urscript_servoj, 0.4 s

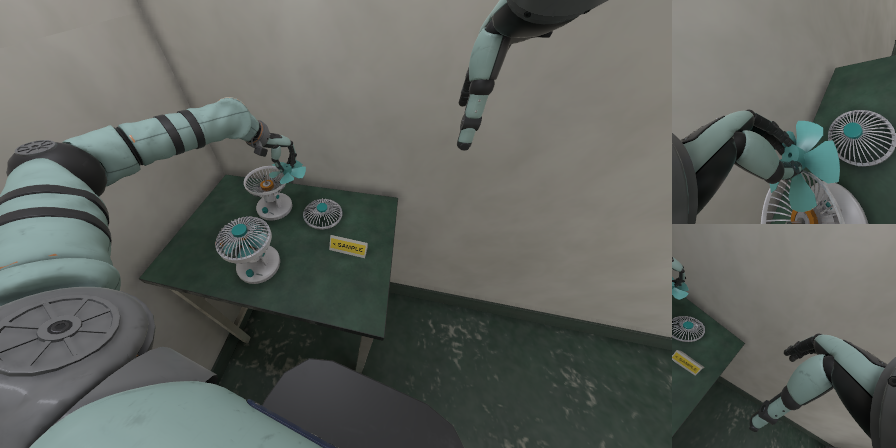R joints 142 50 -89 106 -108 97 -124, 405 -2 467, 0 0 -100, 100 0 0, 81, tips 13 -10 103, 18 89 104, 3 90 105. L joints 63 79 -61 84 106 -53 14, 579 390 185, 1 0 -100, -94 33 -1, 19, tips 12 -21 104, 19 -54 106, 3 -53 105. Torso joints 271. Base. Camera 118 33 594, 58 26 -77, 37 -93 -4
servoj([2.4740, 0.8662, -1.5503, 1.8570, -1.8854, 1.6962, -2.1572]) # right
rq_move(0) # right
set_thumb([0.013, -0.010, 0.103]) # right
set_index([0.018, 0.089, 0.104]) # right
set_middle([0.003, 0.090, 0.105]) # right
servoj([1.1005, 1.3843, -1.0648, 1.4738, 1.8426, -0.9179, 0.2410]) # left
rq_move(194) # left
set_thumb([0.012, -0.021, 0.104]) # left
set_index([0.019, -0.054, 0.106]) # left
set_middle([0.003, -0.053, 0.105]) # left
set_torso([0.271])
set_base([0.000, 0.000, 0.0000])

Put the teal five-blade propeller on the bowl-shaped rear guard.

servoj([2.4698, 0.8661, -1.5518, 1.8584, -1.8872, 1.6931, -2.1552]) # right
servoj([1.0330, 1.4731, -1.0598, 1.3881, 1.9839, -0.8842, 0.0751]) # left
rq_move(241) # left
set_thumb([0.015, -0.042, 0.098]) # left
set_index([0.017, -0.040, 0.101]) # left
set_middle([0.004, -0.047, 0.103]) # left
set_torso([0.272])
set_base([0.000, 0.000, 0.0003])
